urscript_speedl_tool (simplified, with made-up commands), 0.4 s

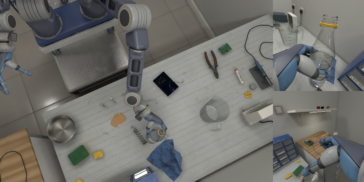R -426 759 235, 56 57 -60, -67 -11 -73, 81, tips 13 -10 103, 18 89 104, 3 90 105, -11 90 102. L 93 1015 62, -1 51 -86, -99 -15 -8, 53, tips 12 -7 105, 18 -72 106, 3 -74 105, -11 -72 102. Camera 1960, 1 97 26, 100 -1 0

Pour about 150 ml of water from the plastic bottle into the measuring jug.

right: speedl(in_tool([0.000, 0.000, 0.000, 0.00, 0.00, 0.00]), a=5)
right: rq_move(0)
right: set_thumb([0.000, 0.000, 0.000])
right: set_index([0.000, 0.000, 0.000])
right: set_middle([0.000, 0.000, 0.000])
right: set_ring([0.000, 0.000, 0.000])
left: speedl(in_tool([0.010, -0.164, -0.035, -0.09, 0.18, -0.62]), a=5)
left: rq_move(134)
left: set_thumb([0.000, 0.000, 0.000])
left: set_index([0.000, 0.000, 0.000])
left: set_middle([0.000, 0.000, 0.000])
left: set_ring([0.000, 0.000, 0.000])
